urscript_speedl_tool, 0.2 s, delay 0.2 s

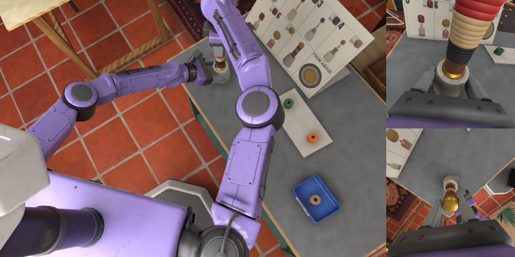R -7 865 540, -1 100 0, -13 0 -99, 39. L -4 1025 541, 83 47 29, 33 0 -94, 67. Base. Camera 1070, -10 95 29, 99 11 0

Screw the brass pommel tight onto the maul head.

speedl(in_tool([-0.001, -0.001, 0.001, 0.02, 0.00, 1.96]), a=5) # right
rq_move(176) # right
speedl(in_tool([0.000, 0.000, 0.000, 0.00, 0.00, 0.00]), a=5) # left
rq_move(101) # left
set_base([0.000, 0.000, 0.00])
